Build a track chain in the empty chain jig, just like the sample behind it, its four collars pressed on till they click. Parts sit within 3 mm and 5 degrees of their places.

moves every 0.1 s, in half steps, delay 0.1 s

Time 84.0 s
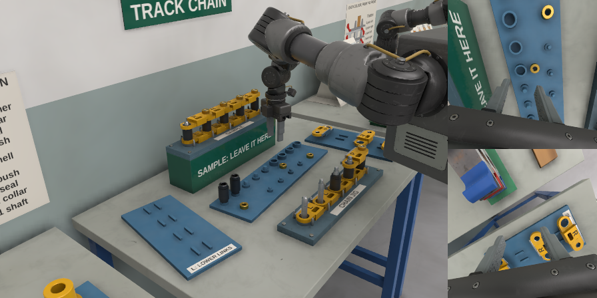C525 R648630632500600501554500416062e687541588 L538639566500600500550500414044e529542508

R494496496 L496500496 B491500551
L494500494 B488499564
R492496496 L494500494 B486499571
B486499571
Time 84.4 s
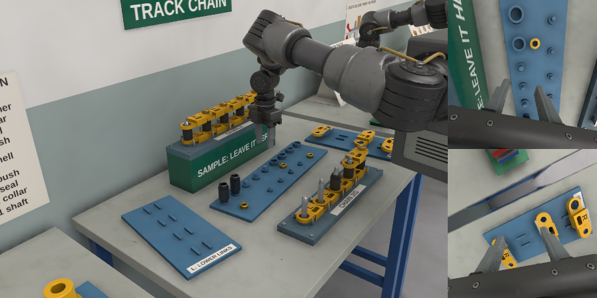C525 R622630628500600501566500425062e665541590 L523639546500600500563500422044e523542485

L502498498 B487499565
B490499555
B492500540
L502500504 B495500523
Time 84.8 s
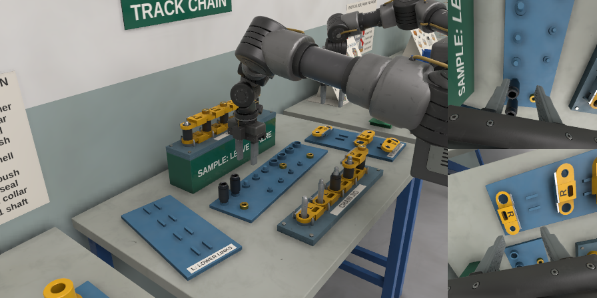C525 R593630617500600501578500438062e643541589 L510639519500600500576500434044e520542462

R504502502 L502500504
L504500506500502500500
R506502504
hold
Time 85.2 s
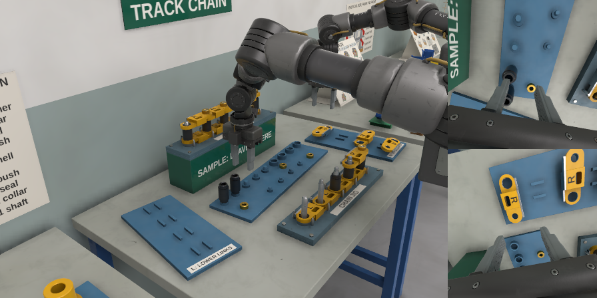C525 R590630616500600501580500440062e642541589 L509639516500600500577500436044e521542460

hold
hold
hold
hold
